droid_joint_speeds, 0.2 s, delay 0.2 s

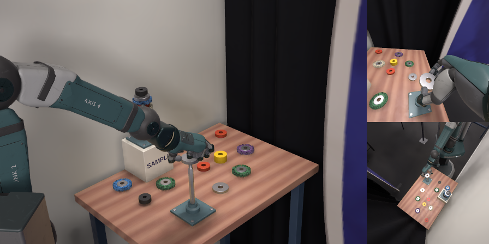R joints 42 -5 134 7 40, 422 -285 166, 44 13 -89, 28 -96 0, 26, tips 17 19 107, 16 76 108, 6 45 63. Torso joints 531. Base. Camera -677 -455 847, 88 14 -46, 13 -99 -6

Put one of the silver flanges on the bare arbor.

[0.00, 0.08, 0.05, -0.13, 0.00, 0.89, 0.000, 0.000, 0.000, 0.000, 0.000, 0.000, 0.000, 0.000, 0.000, 0.000, 0.000, 0.000, 0.00]
